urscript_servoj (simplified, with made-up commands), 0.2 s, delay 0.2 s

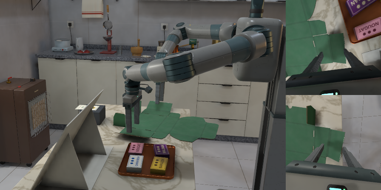R joints 91 39 -116 114 -101 62 -93, 529 -175 58, 2 7 -100, -17 -98 -7, 80. L joints 78 46 -97 98 -98 74 -137, 604 263 58, -1 -7 -100, 17 98 -7, 89. Torso joints 775. Base. Camera 341 1572 595, 16 -95 -28, -99 -17 2
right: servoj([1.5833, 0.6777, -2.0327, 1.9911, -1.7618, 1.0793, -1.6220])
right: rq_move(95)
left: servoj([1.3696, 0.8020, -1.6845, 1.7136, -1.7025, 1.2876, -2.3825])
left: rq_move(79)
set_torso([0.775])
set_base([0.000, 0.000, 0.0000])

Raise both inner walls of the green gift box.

right: servoj([1.5405, 0.6987, -2.0681, 1.9686, -1.8143, 1.0333, -1.6393])
left: servoj([1.3226, 0.8106, -1.6933, 1.6573, -1.7225, 1.2416, -2.4405])
left: rq_move(97)
set_base([0.000, 0.000, 0.0007])
